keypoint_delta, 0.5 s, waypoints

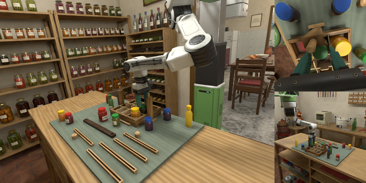R 3 322 818, 0 100 0, -74 0 -68, 52. Base. Camera 430, -3 29 96, 100 9 0

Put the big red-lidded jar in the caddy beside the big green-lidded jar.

R424451506506501504494500493 B500500500
